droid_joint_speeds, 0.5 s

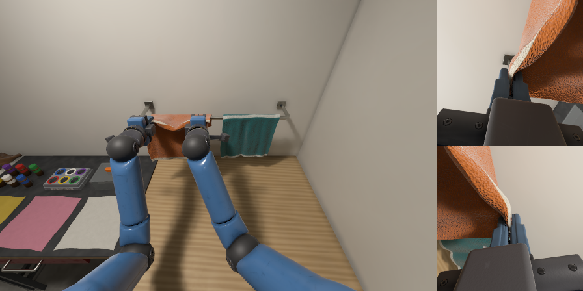R joints -35 39 102 -35 -69 -69, 695 71 1076, 98 3 -21, 21 1 98, 8. L joints 7 29 122 5 -73 -92, 690 270 1076, 98 3 -21, -21 -1 -98, 8. Torso joints 657. Base. Head 0 40. Camera 116 0 1433, 77 0 -64, 0 -100 0

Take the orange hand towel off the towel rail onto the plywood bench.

[0.00, -0.07, 0.46, 0.32, -0.51, -0.32, 0.93, -0.15, -0.05, 0.52, -0.36, -0.72, 0.14, 0.92, 0.000, 0.000, 0.000, 0.000, 0.00, 0.00]
